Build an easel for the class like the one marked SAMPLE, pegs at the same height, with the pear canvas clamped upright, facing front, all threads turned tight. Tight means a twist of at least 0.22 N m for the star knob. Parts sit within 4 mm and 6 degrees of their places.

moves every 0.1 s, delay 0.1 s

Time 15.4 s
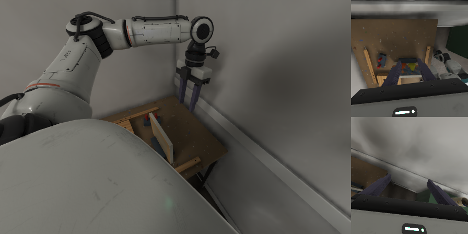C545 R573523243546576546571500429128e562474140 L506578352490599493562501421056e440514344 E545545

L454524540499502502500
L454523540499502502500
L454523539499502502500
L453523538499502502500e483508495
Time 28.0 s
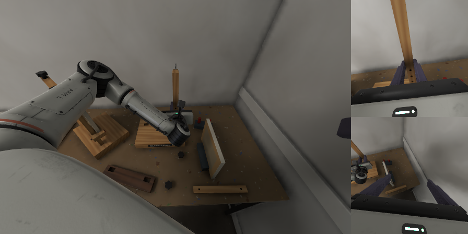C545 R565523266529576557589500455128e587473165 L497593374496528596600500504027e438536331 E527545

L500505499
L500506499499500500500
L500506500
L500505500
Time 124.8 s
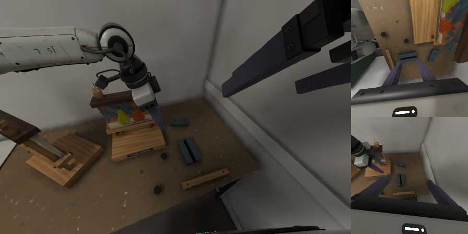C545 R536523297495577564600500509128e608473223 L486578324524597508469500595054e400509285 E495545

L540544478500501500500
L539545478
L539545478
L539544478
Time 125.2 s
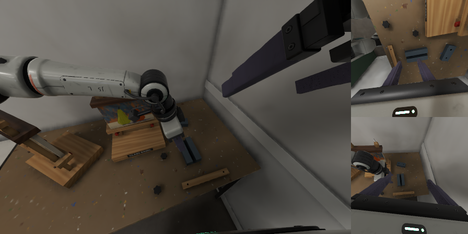C545 R536523297495577564600500509128e608473223 L503597314524597508469500595054e413516292 E495545

L539543477
L540542476500501499500
L539539476
L537535477e541520502
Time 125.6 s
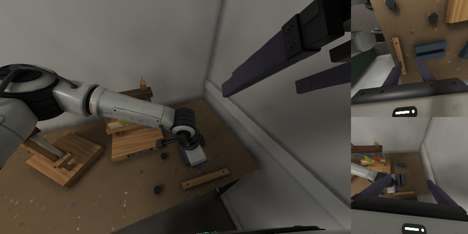C545 R536523297495577564600500509128e608473223 L521616303525597507470500595054e431526297 E495545

L529528481e534515499
L520520486
L510510493500501500500
L503502498
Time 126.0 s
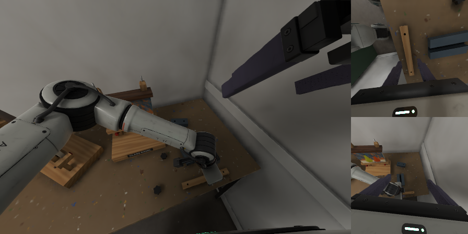C545 R536523297495577564600500509128e608473223 L532628296525597508470500596054e445533297 E495545

hold
hold
hold
L499512500
L499524500500499499500
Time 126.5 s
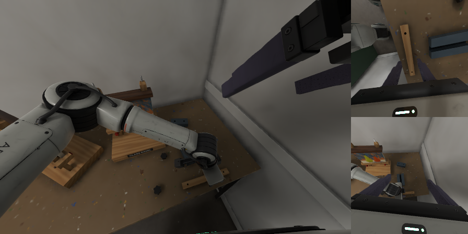C545 R536523297495576564600500509128e608473223 L532628296525597507471500596054e446534297 E495545

L499529500
L500527500
L500517500
L500505500
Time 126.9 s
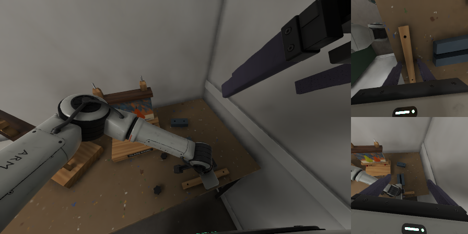C545 R536523297495576564600500509128e608473223 L532640296525596507470501595054e447541297 E495545

hold
L499500500500500500460
L500500500500500500460
L500500500500500500460
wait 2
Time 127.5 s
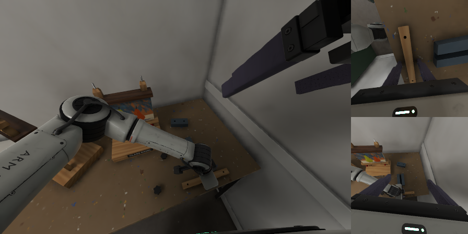C545 R536523297495576564600500509128e608473223 L532640296525596508470500595054e448542296 E495545

L500500500500500500465
hold
hold
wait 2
L500486500
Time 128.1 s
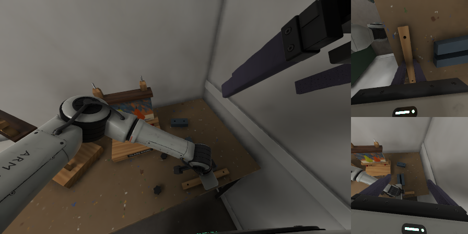C545 R536523297495576564600500509128e608473223 L532640296525596508470500595025e448542296 E495545

L499473501
L495470503
L490473507
L480471515
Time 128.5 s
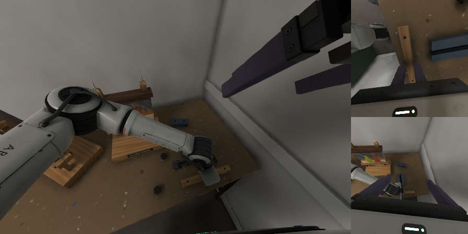C545 R536523297494576564600500509128e608473223 L530630297525596508470500595025e445536297 E495545

L471468520
L465464524
L462462526
L461461527500499501500
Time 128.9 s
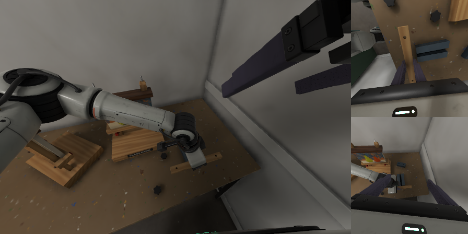C545 R536523297494576564600500509128e608473223 L517615306526596508470500595025e431527297 E495545

L461460527
L462459526e467479488
L462459526e468481486
L462459526e472484486
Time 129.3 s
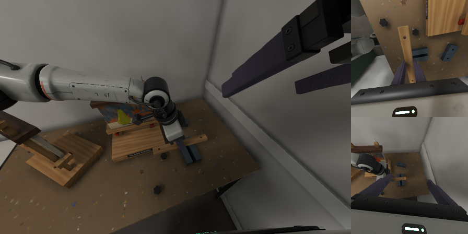C545 R536523297494576564600500509128e608473223 L500597318525596508470500595025e414518293 E495545

L462458525
L462458524
L461458524
L461458524500499501500
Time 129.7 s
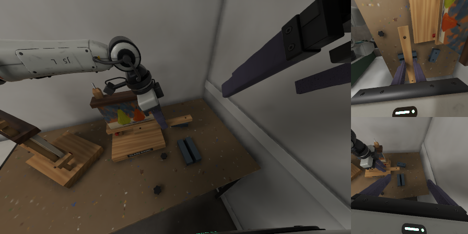C545 R536523297494576564600500509128e608473223 L483579328525596508470500595025e402512287 E495545

L462458523
L462458522
L461458522
L460459522
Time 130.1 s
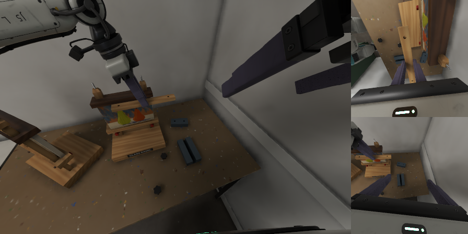C545 R536523297494576564600500509128e608473223 L466560338525597508469500595025e396507282 E495545

L460460521500499500500
L462466518
L467473515
L475485512
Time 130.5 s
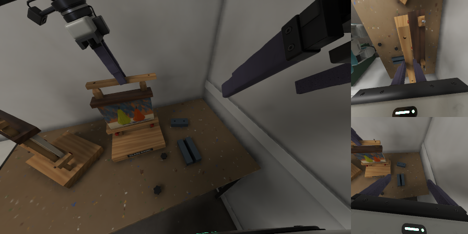C545 R536523297495576564600500509128e608473223 L449544347526596508468501595025e396503280 E495545

L483495509
L491508504e497500498
L497516501
L500512500
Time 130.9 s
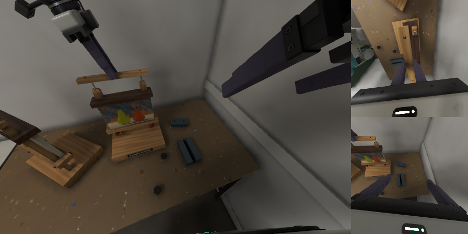C545 R536523297495576564600500509128e608473223 L443544349525597508468500595025e397502280 E495545

hold
L500500500
hold
L499500501
L497500507500499500500
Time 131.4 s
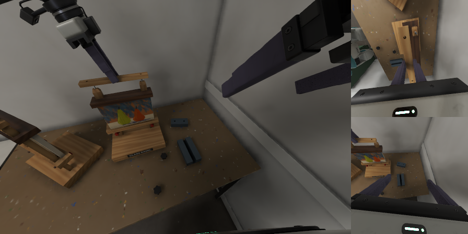C545 R536523297495576564600500509128e608473223 L443546350525597508468500595025e396503279 E495545

L496500514
L495501517
L495501516
L496503511
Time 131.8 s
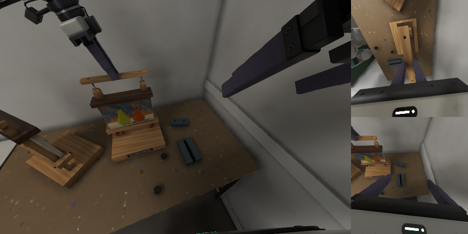C545 R536523297495576564600500509128e608473223 L441546355525597508467501595025e399504282 E495545

L498504507501499500500
L499503504
hold
hold
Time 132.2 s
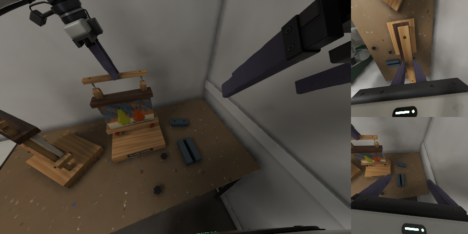C545 R536523297495576564600500509128e608473223 L440547358525596509467500594025e402505284 E495545

hold
L500501499
L500503499500501500500
L500504500
L501505500
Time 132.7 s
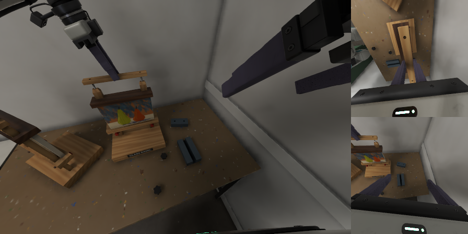C545 R536523297495576564600500509128e608473223 L440548358525596509467500595025e401505284 E495545

L501505500
L500505500
L500505500
L500506500
